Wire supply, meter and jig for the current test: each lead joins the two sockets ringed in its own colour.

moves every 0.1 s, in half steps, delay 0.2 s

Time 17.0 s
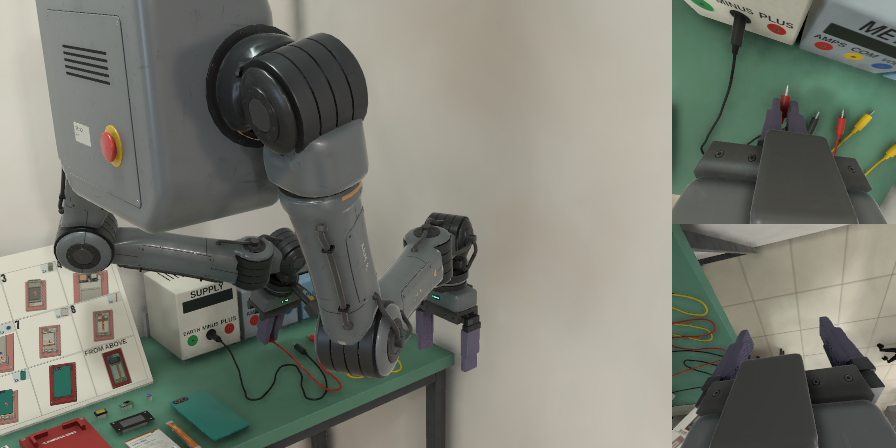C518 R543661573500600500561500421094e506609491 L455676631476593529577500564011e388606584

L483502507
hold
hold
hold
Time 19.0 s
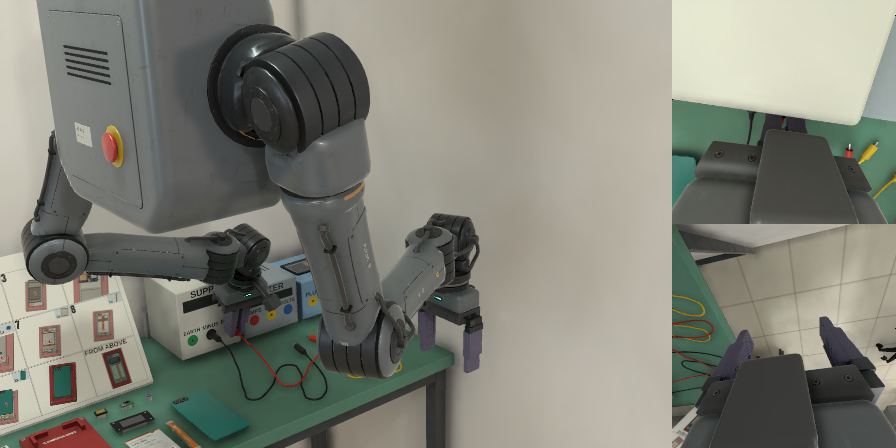C518 R544661573500600500561500421094e506609491 L443676638478593530580500560011e383605575

L502500495
hold
hold
L502498495498500501516
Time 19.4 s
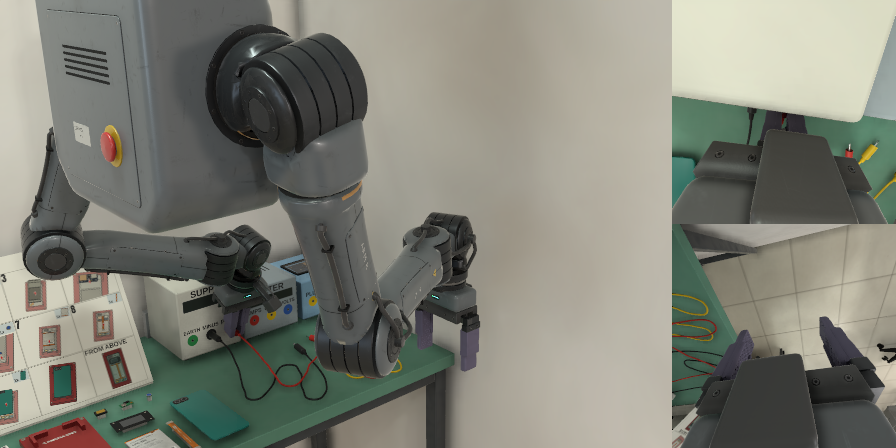C518 R543661574500600500561500421094e506609491 L443676638477592531580500560011e382605576

hold
hold
hold
hold
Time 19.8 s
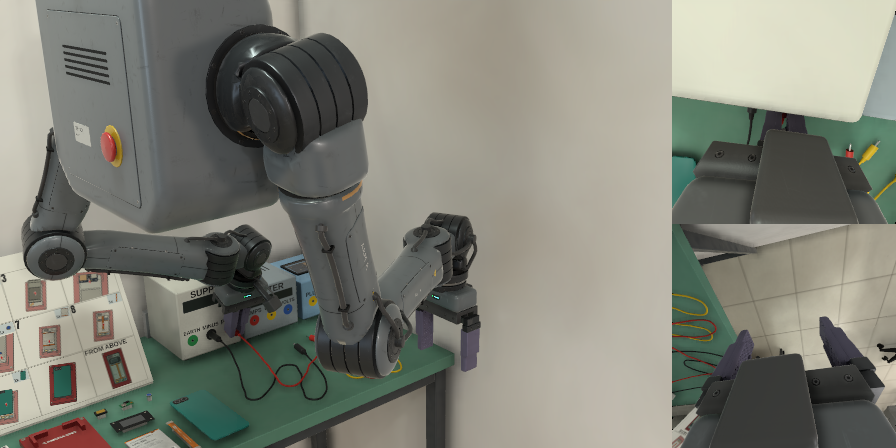C518 R543661573500600500561500421094e506609491 L443676638477593530580500560016e382605576

L500500500
L503490497
L509470490
L530462494500506500500
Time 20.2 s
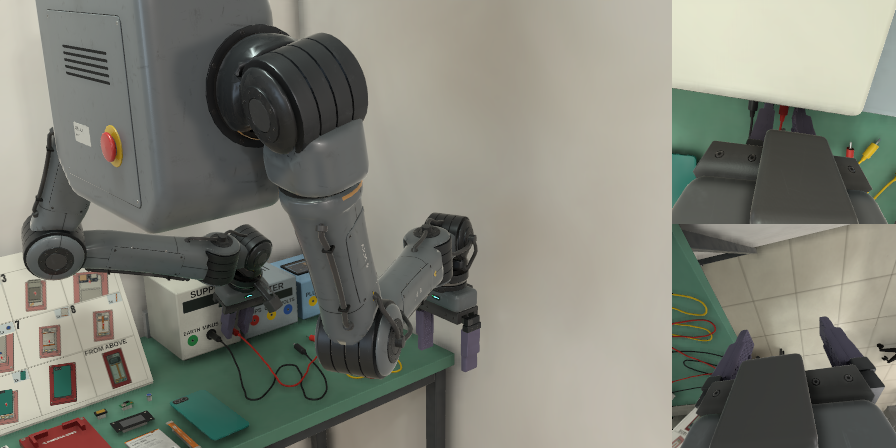C518 R543661573500600500561500421094e506609491 L444675637477593530580500560027e382605577

L561472507500514500500
L586484520500520500500
L598494528500522500500
L602500531499524498500
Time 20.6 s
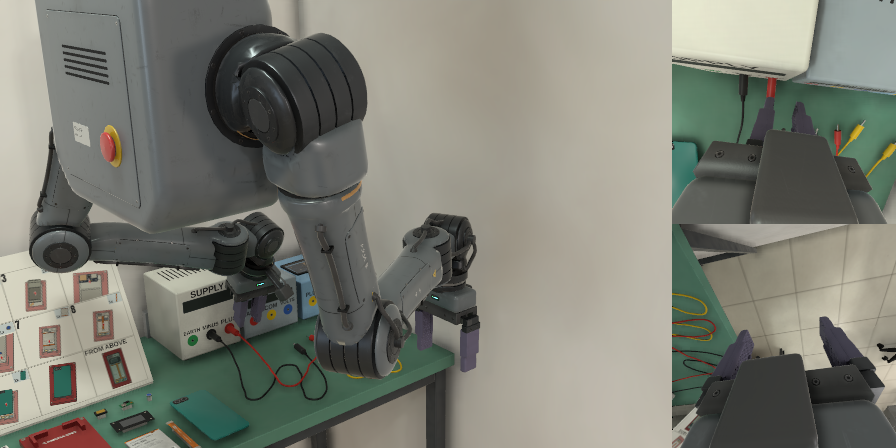C518 R543661573500600500561500421094e506609491 L459669639480592533586500551027e387605585

L600504532499524498500
L597508529500524500500
L592512529500522500500
L579512523499520498500
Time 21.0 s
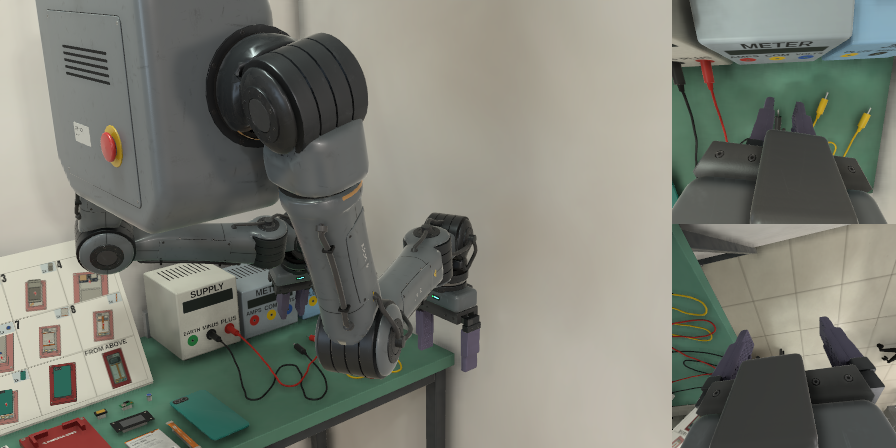C518 R543661573500600500561500421094e506609491 L480671646487593535594500535027e404609590

L556508516499514498500
L530504509500508500500
L512502504
hold
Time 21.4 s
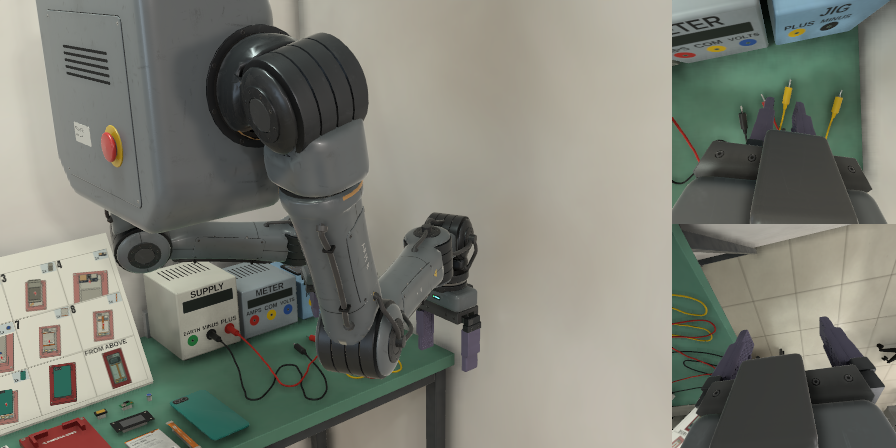C518 R543661573500600500561500421094e506609491 L490672650490593536596500526027e415609592

hold
hold
hold
L498500501
hold
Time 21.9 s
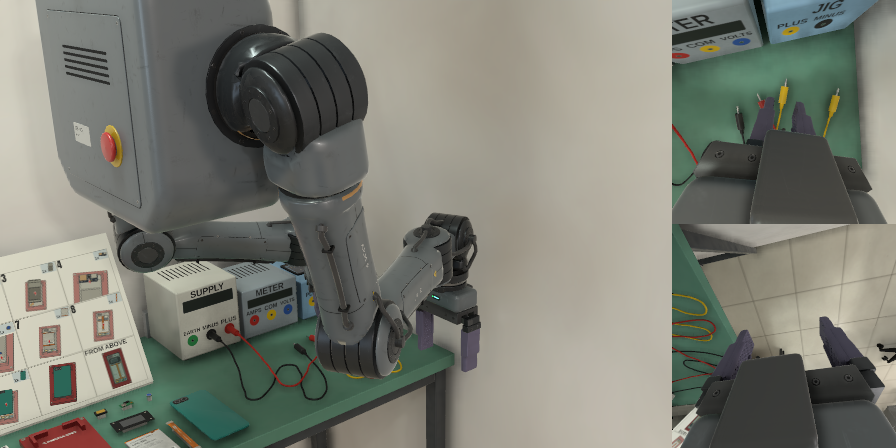C518 R543661573500600500561500421094e506609491 L491672650490593536597500526027e415609592

L498500501
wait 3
L498520505e497500503
L496540512e503500501
L495546513
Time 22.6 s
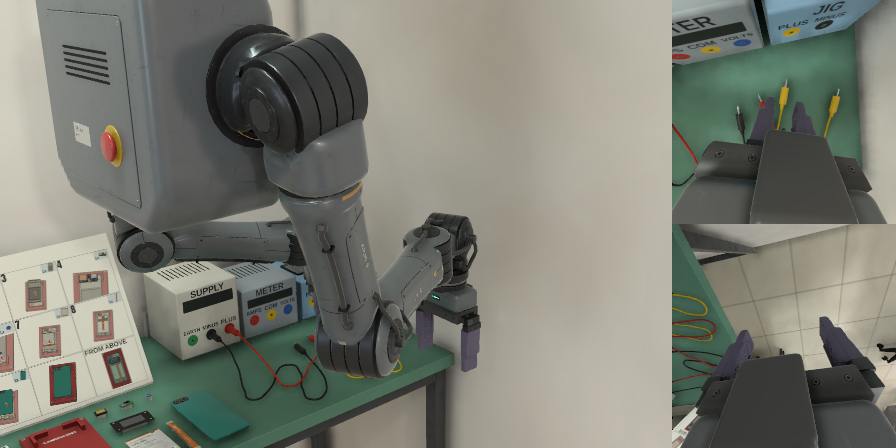C518 R543661573500600500561500421094e506610491 L491674650490593536597500526027e415609592

L499542507
L501536502
L501528502
L500516500
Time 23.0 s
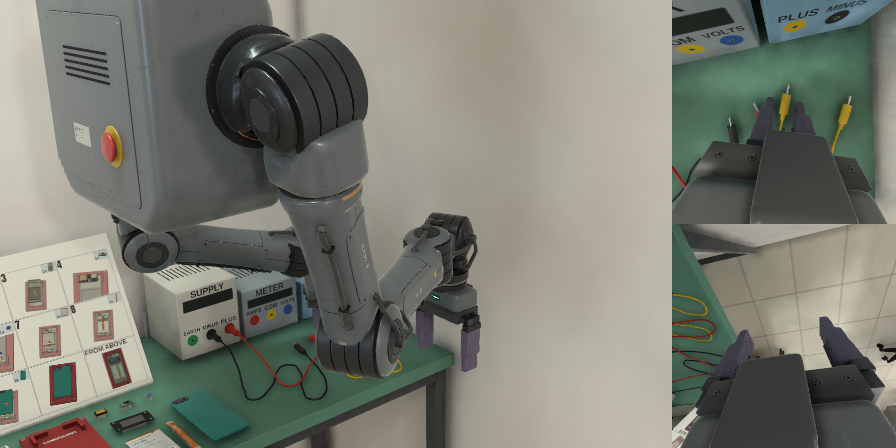C518 R543661573500600500561500421094e506610491 L490684652490593536597500526027e418609592

hold
hold
hold
L500500500500500500472
hold
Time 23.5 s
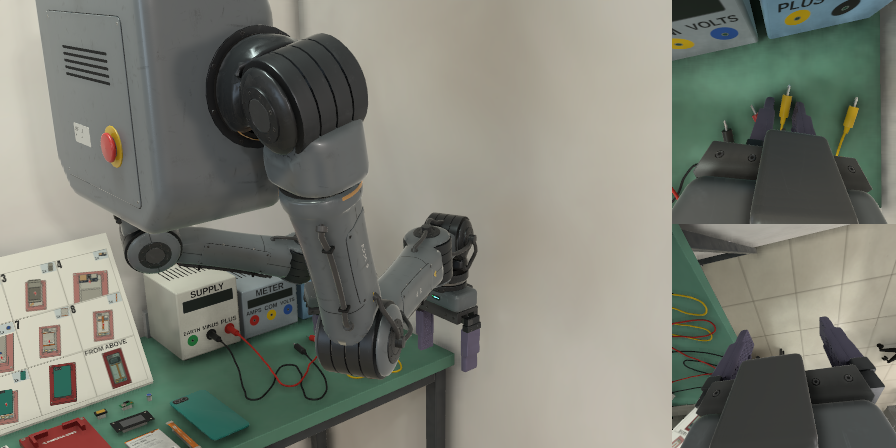C518 R543661573500600500561500421094e506610491 L490685652490593536597500526027e418609592

hold
hold
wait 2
L500488500
L501466502
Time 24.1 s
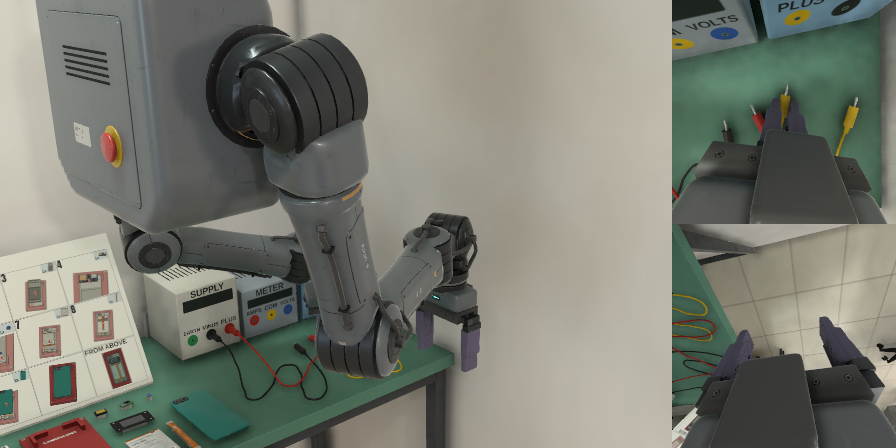C518 R543661573500600500561500421094e506610491 L490685652490593536597500526012e418609592

L501456508500494500500
L502460521500484500500
L506474530500474500500
L508490534500470500500
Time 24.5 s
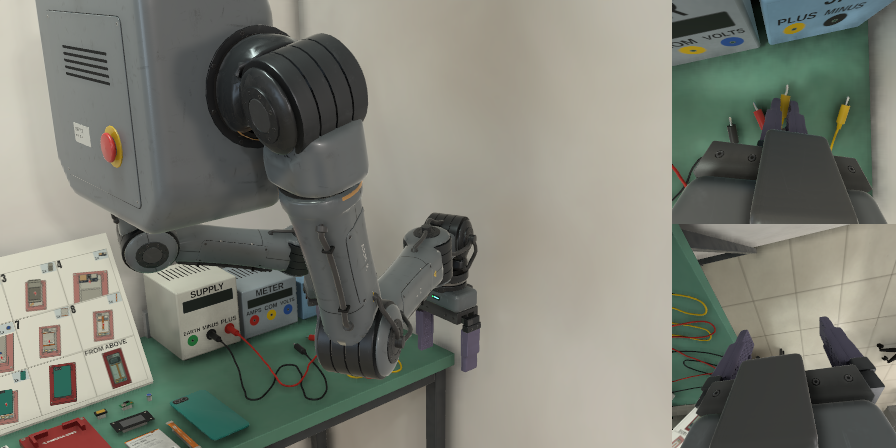C518 R543661573500600500561500421094e506610491 L490679653489593536596500529011e418609593

L508498536500468500500
L506502534500470500500
L503502529500476500500
L501502519500482500500
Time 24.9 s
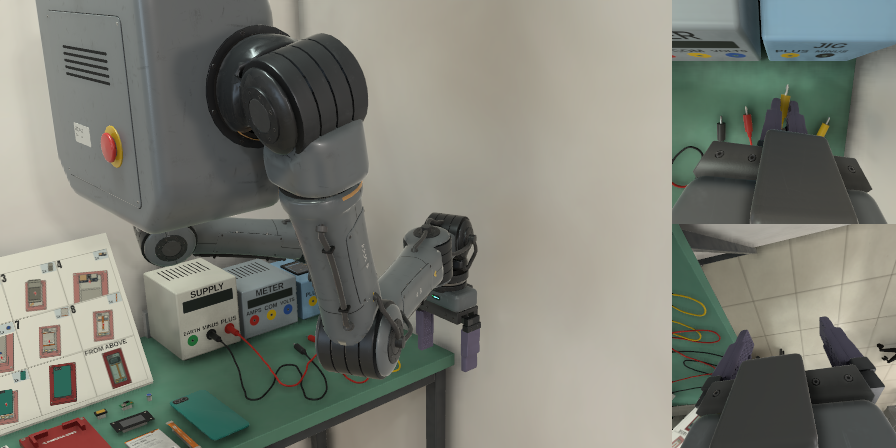C518 R543661573500600500561500421094e506610491 L491676661481593532586500550011e428607597

L502500510500490500500
hold
hold
hold
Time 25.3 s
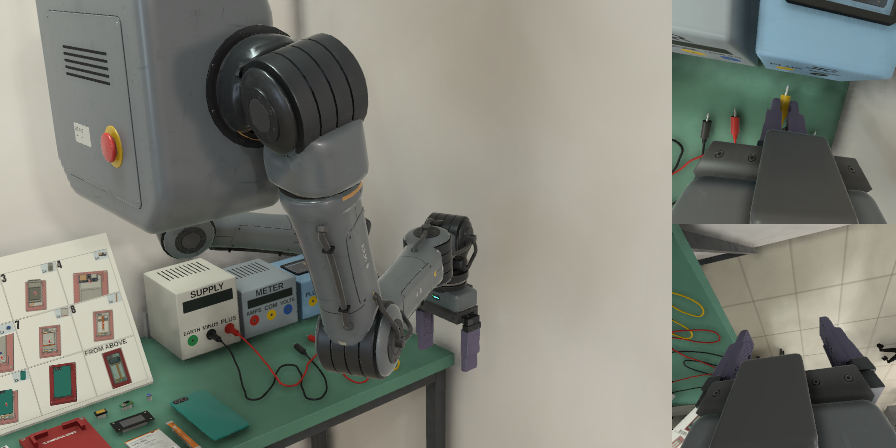C518 R543661573500600500561500421094e506610491 L492677664478593530580500560011e432605598

L488500503
L481500506
L480500508
L483500511
